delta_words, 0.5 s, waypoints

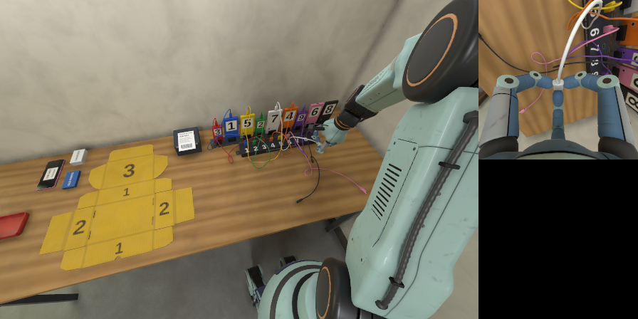R 328 573 477, -10 98 18, 50 -11 86, 16, tips 0 -16 132, 14 8 132, -13 7 131. Base. Camera 1509, 0 82 58, 100 0 0

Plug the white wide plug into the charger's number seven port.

R right 31 up 21 away 98 tipaway 15 ccw 43 tipright 11 close 15t500502499i497496498m501500499 B500500500
